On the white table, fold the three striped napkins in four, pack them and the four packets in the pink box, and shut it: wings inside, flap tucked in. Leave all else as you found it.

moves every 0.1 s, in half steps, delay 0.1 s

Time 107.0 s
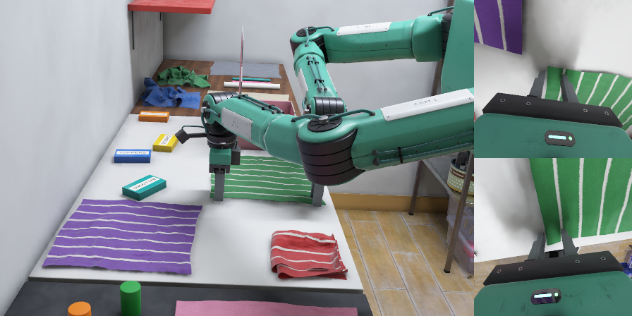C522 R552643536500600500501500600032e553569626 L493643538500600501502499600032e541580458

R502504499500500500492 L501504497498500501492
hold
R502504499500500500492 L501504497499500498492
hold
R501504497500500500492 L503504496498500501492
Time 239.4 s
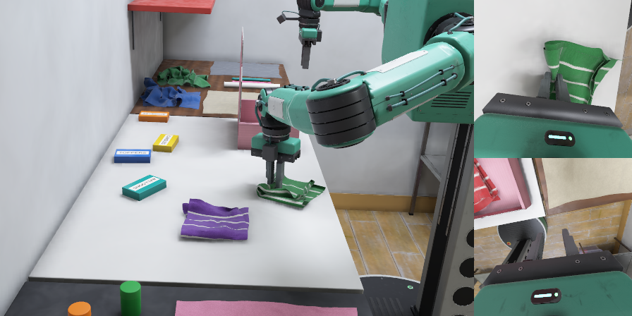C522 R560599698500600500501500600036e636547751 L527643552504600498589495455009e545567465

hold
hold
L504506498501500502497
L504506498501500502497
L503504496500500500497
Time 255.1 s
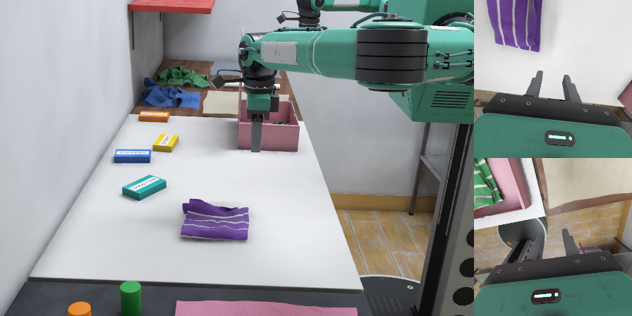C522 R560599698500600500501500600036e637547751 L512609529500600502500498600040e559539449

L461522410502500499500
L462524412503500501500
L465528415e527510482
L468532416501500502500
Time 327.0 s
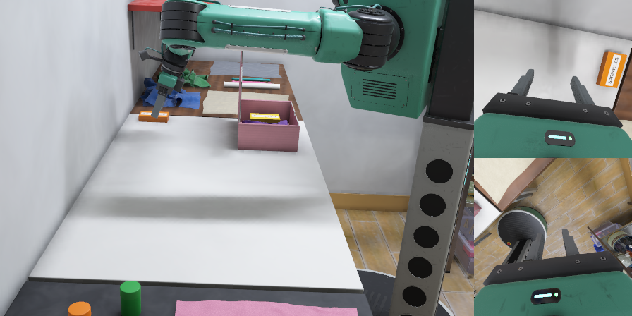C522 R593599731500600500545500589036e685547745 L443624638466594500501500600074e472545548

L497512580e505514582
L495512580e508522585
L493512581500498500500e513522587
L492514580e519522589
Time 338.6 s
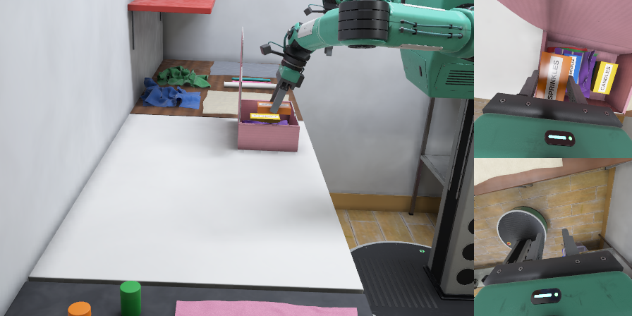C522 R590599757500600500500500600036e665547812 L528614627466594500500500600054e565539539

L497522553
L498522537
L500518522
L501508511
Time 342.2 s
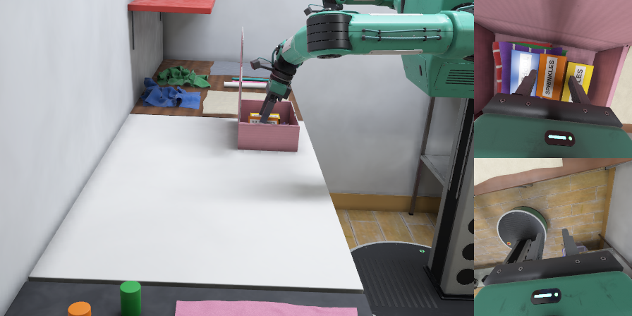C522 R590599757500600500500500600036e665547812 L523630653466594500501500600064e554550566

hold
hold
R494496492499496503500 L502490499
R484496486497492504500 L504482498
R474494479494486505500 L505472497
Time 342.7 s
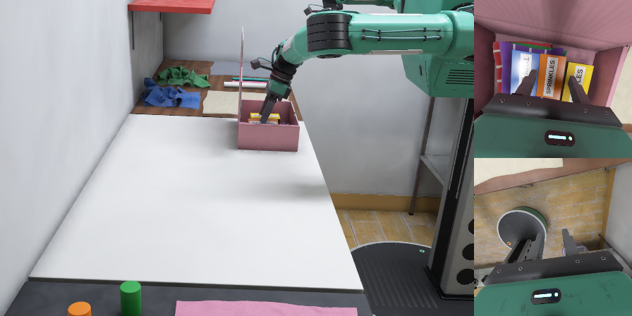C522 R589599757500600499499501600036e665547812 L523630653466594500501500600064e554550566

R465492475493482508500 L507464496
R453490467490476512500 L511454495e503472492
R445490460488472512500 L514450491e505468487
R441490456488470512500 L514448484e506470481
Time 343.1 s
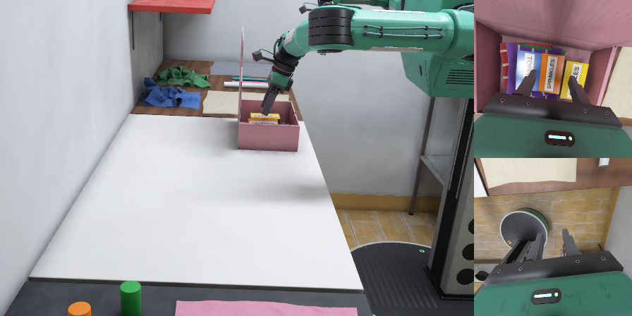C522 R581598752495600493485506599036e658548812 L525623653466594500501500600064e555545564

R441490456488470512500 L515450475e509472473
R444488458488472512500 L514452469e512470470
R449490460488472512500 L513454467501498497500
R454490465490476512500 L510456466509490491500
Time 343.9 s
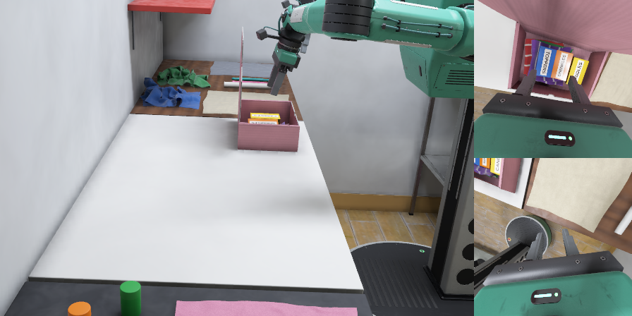C522 R557594735485595473446516583036e635551811 L529602640476597507488490599064e563537544

R470492475493484508500 L505466455520478481500
R471492476493484508500 L505466455518478482500e531504445
R471492476493482508500 L504466454520480481500e533502448
R471494476493482508500 L503468456520480481500
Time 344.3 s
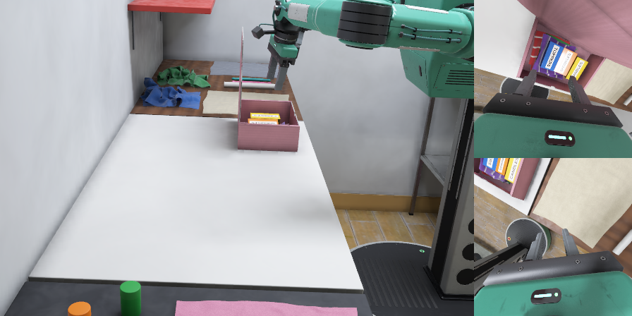C522 R551593731484593466437517576036e630552810 L529596632487598517472480594064e568538535

R473494476493482508500 L502468459519478480500
R473492476493484508500 L502470463517478480500
R473492476493484508500 L502470468517480480500
R472492478495484507500e469502491 L500470469520480481500
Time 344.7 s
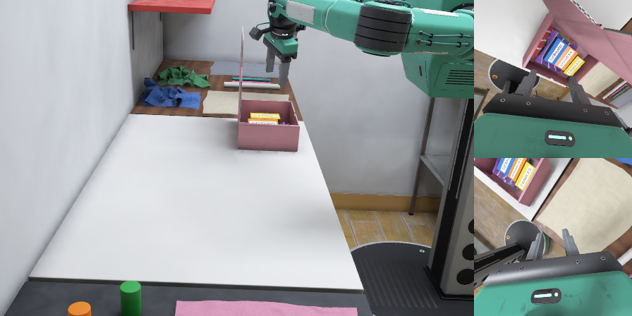C522 R544592726484590459426517566036e624553808 L529589623497596529455473585064e575540525

R473494477495484507500e468502489 L499470470520480481500
R473494477495486507500e471502490 L496470469520480481500
R473494477495486507500 L492470470519478480500
R474492479495484507500 L490472469519478480500
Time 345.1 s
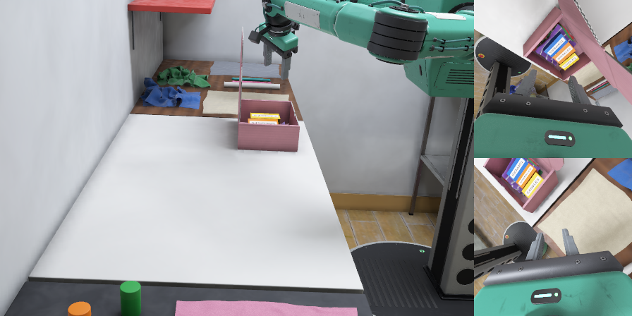C522 R538591722485587453418516556036e618553806 L529583617505590543439469572064e580542518

R474492479492484506500 L489472472518480482500
R474492479492484506500 L485472474518480482500
R474494479495486507500 L485472478520480481500
R474494479495486507500 L484476481520480481500
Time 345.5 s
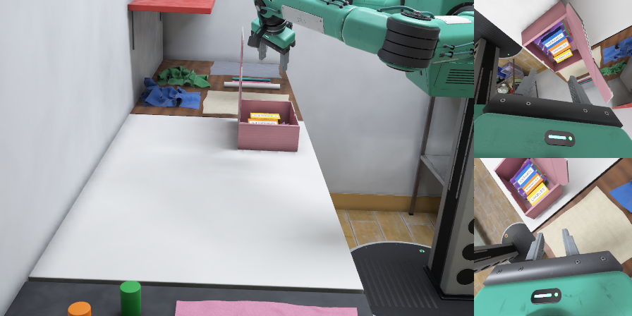C522 R531590717487583446411514543036e611555803 L525577610510581558422470555064e586545513

R475492476495484507500 L484478486518478482500
R473492477495484507500 L482478491518478482500
R472494478492486506500 L480480496520480481500
R471494476492484506500 L478484500520480481500
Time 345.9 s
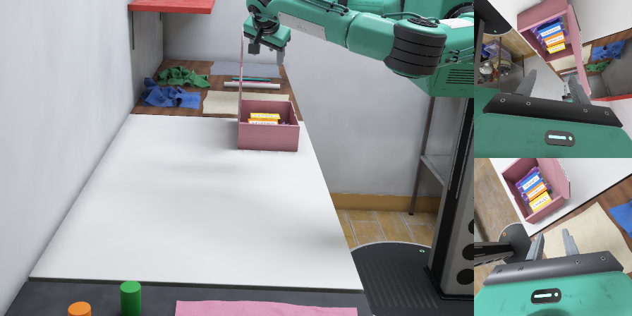C522 R525588712489580441406511532036e604557800 L521572608510570570411475538064e587547511

R468492476493482508500 L477484502519478480500
R467490474492480511500e461508475 L474484506520478481500
R467492474492480511500e460508473 L471486510518480482500
R467492474493480508500e459508471 L466486512518480482500e488508512
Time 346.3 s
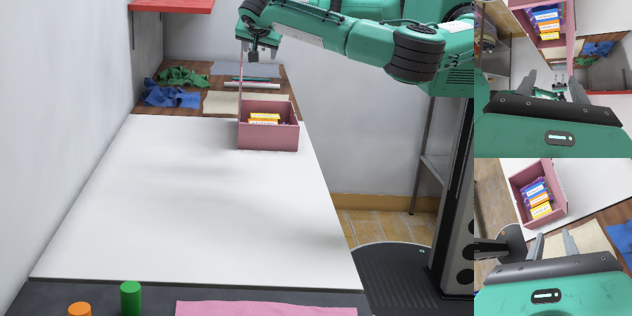C522 R518587707493576435402507518036e596559795 L515569608508558581403485520064e587550512

R467492474493482508500 L464488513520480481500
R471492476493484508500 L468488511517482485500
R477492480494486505500 L474492510514484487500
R484492486495490504500 L481492511511488490500
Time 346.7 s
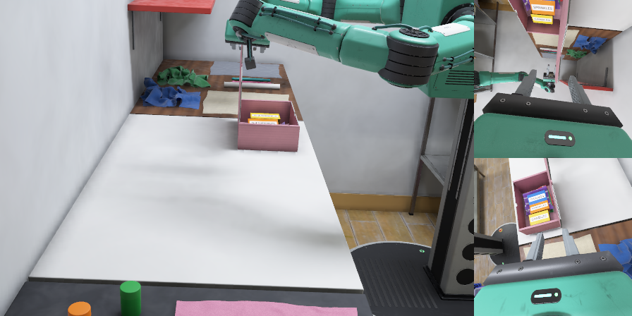C522 R510586701498572431400502504036e589561789 L507567611503546589400496505064e585552514

R488496490497494504500 L486496509508492494500
hold
L501498502
hold
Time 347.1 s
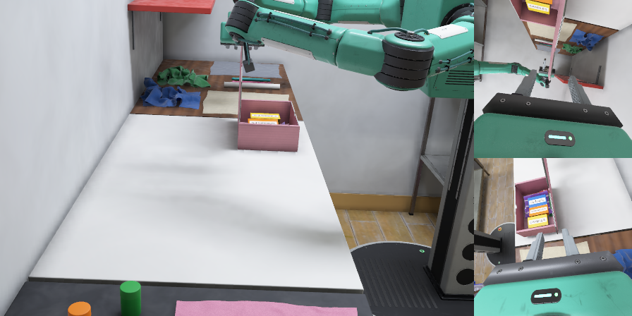C522 R508585700500571429400500500036e587562787 L504566613501542591400500500064e584553514

hold
hold
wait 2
R501498502 L504498503
hold
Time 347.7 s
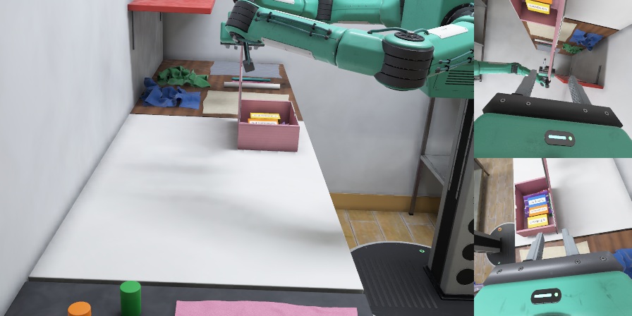C522 R508585700500571429400500501036e587562787 L505566613500542591400500500064e584553514

hold
hold
L504500505500500500460
L505504511500498500460
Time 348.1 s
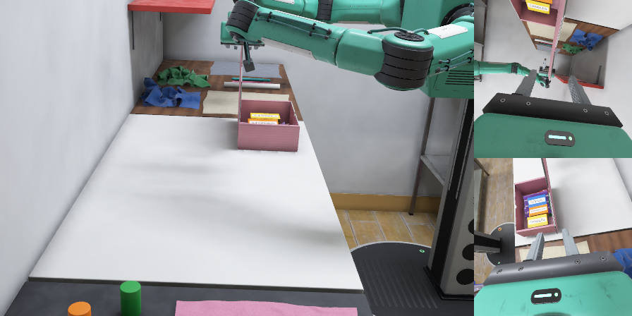C522 R508585700500571429400500501036e587562787 L505566613500542591400500500063e584553514

L505508520500498500470
L504510527
L505514533
L503516538
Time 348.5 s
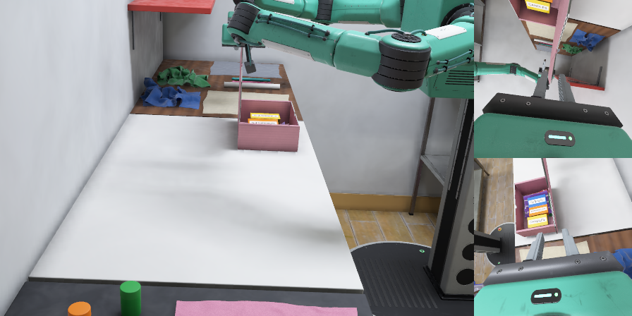C522 R508585700500571429400500501036e587562787 L505568618500542591400500500022e583554515

L503514534
L502512528e482498518
L503508521e488498512
L503504516498500501500
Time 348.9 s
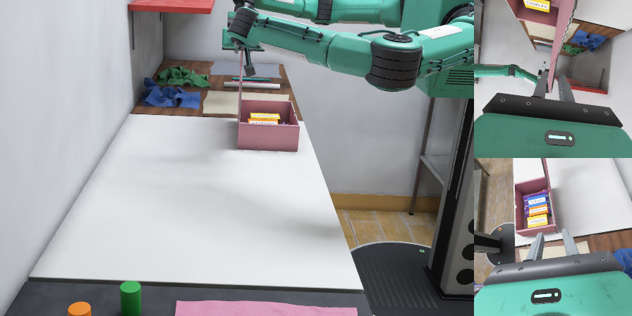C522 R508585700500571429400500501036e587561787 L505572625500542591400500500022e580554519

hold
L501498502500500500500
hold
hold
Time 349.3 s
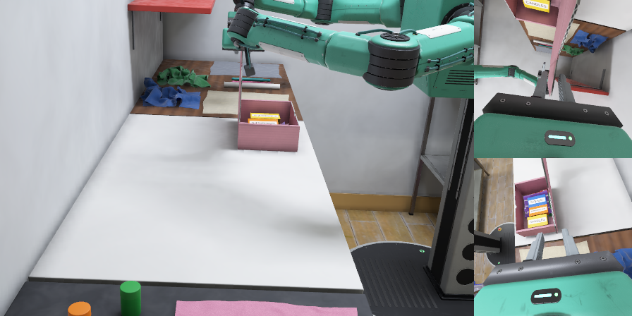C522 R508585700500571429400500501036e587561787 L505572626500543590400500500022e579555519

L504498498500500500484
hold
hold
hold
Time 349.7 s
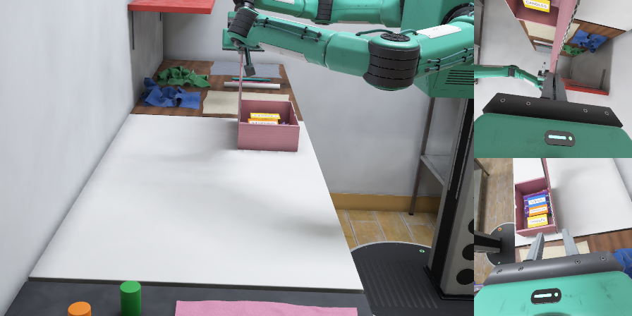C522 R508585700500571429400500501036e587561787 L505572626500543590400500500003e579555519

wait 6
L504498500501500506500
L507498501500500513500
L509500500499500521500
L510500502500500527500
L512500501501500529500
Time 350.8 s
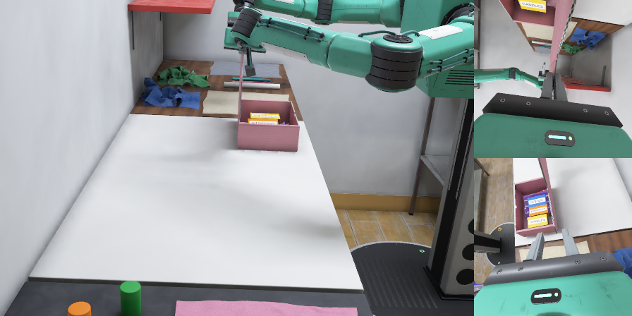C522 R508585700500571429400500501036e587561787 L506572626495542590401489500004e581556517

L511502499501500529500
L511502499500500531500
L511502499500500531500
L511504499501500529500
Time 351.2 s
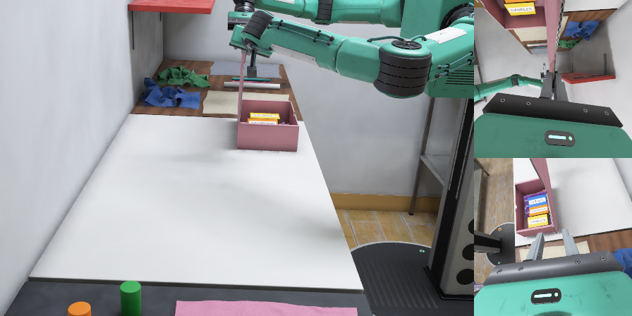C522 R508585700500571429400500501036e587561787 L509573626487540591405467500006e585558513

L509506500501500529500
L509506500500500531500e514510489
L509508500500498531500
L509510500500498531500
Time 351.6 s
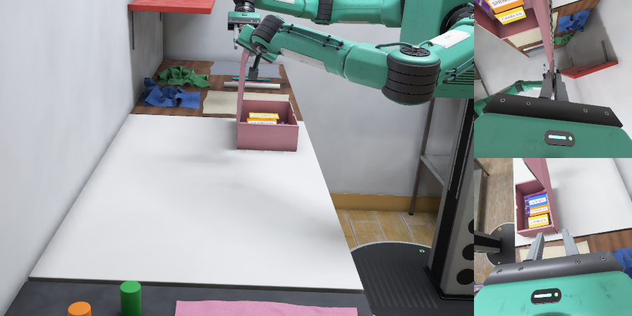C522 R508585700500571429400500501036e587562787 L510573626480537591413451501007e588560511

L508510498500500531500
R502498499 L508512498499500530500
L506512499501498529500
L504512500501498524500
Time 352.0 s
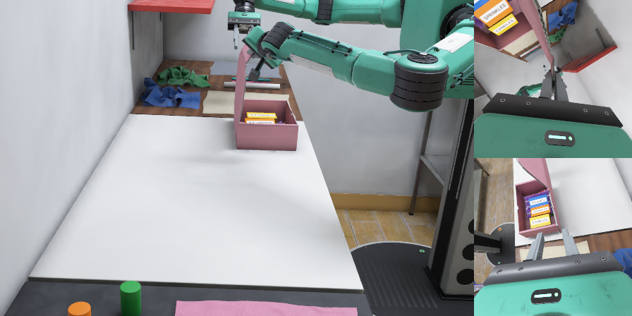C522 R508585700500571429400500501036e587562787 L512574627472531591426433500006e591563509

L504510498499500516500
L501508497498500510500
L501506497
hold
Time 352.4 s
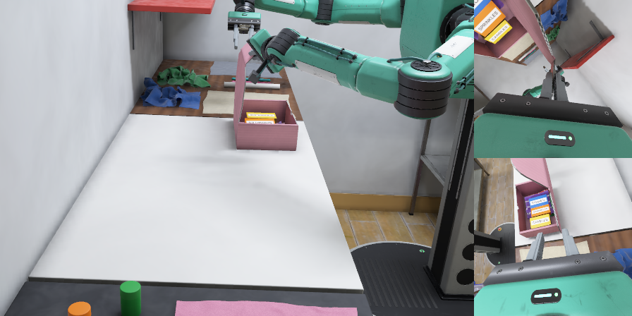C522 R508585700500571429400500501036e587562787 L513575627468527591436423500005e593566508

hold
L501506497500500504500
L501510497499500512500
L503512496499500521500
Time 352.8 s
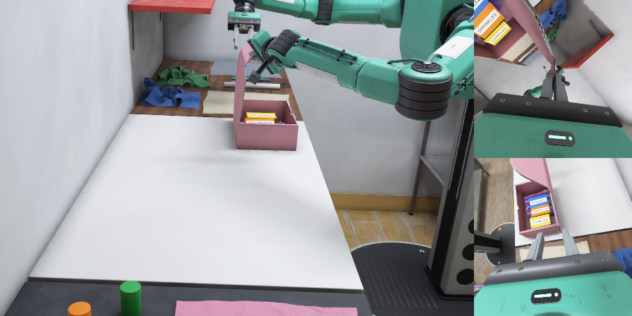C522 R508585700500571429400500501036e587562787 L513575627467526591439421500005e594567508

L505514496500498527500
L505516496501498529500
L503514496499500530500
L504514498499500530500
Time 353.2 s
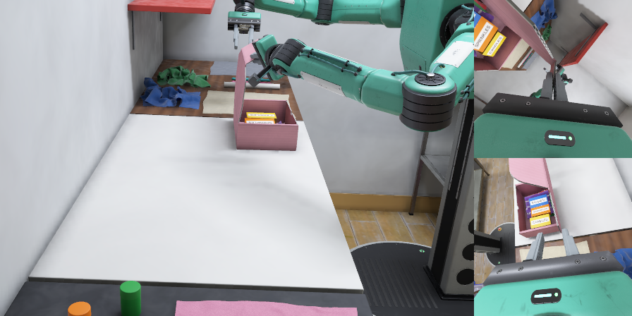C522 R508585700500571429400500501036e587562787 L514577626462519591454411500004e596572507

L504514500500500531500
L504514500500500531500e513548509
L504514498499500530500e514548511
L502514499499500530500e514554515
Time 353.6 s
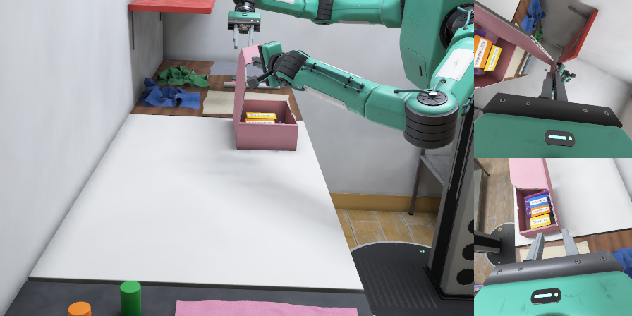C522 R508585700500571429400500501036e587562787 L514579626459510591476403500004e599580508

L502516499499500530500e516562519
L502516499499500530500e516566523
L501516497501500529500e517566525
L499516498501500529500e518566529
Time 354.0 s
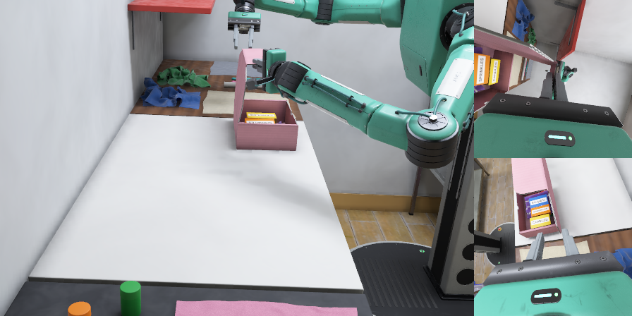C522 R508585700500571429400500501036e587561787 L515581626458501591499400500004e603592511

L499516498499500530500
L499518498498498528500
L499518498500498527500
L498516496500500522500
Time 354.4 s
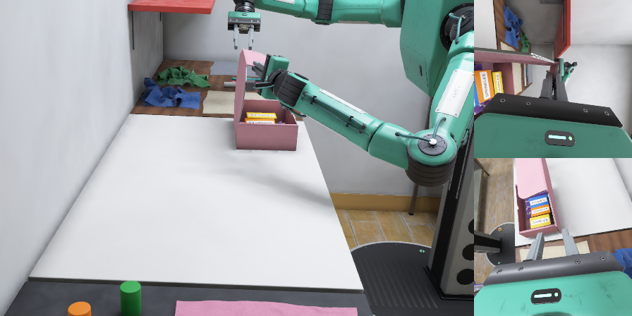C522 R508585700500571429400500501036e587561787 L515583626459490591524403499005e608609520

L496516497498500514500
hold
L499510498498498501500
L501510497
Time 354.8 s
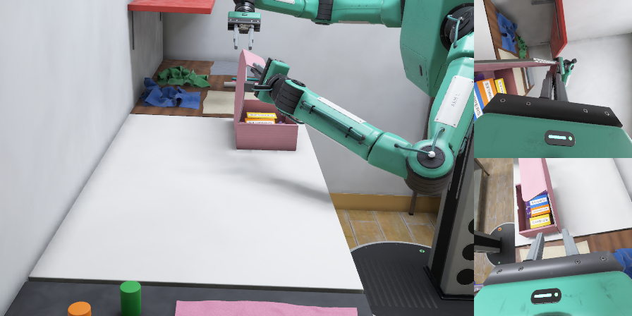C522 R508585700500571429400500501036e587561787 L514584626460486591531405500005e609613523

hold
hold
L502500499500500500500
hold
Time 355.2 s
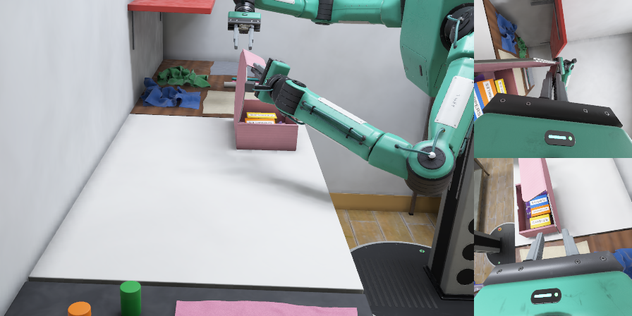C522 R508585700500571429400500501036e587562787 L515583626460486590532405499004e610614523

hold
hold
L502498499500500500500
hold
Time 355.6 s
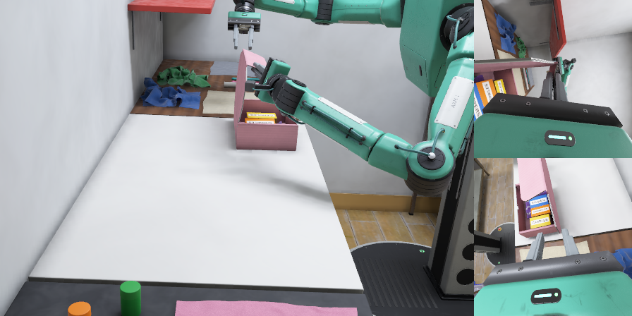C522 R508585700500571429400500501036e587561787 L515583626460486590533405499004e610614523

hold
hold
L502498499500500500500
hold
hold
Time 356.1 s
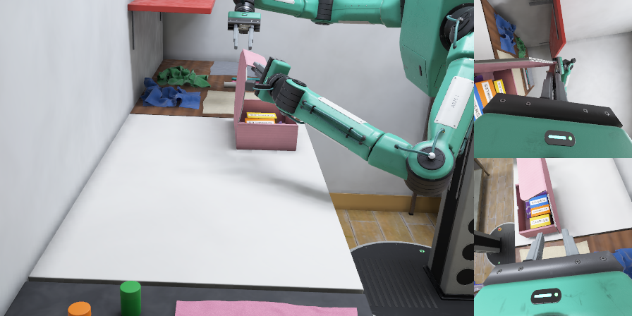C522 R508585700500571429400500501036e587561787 L515583626460485590533406499004e610614523

hold
hold
L502500499500500500540
L502500499500500500540
L502500499500500500540
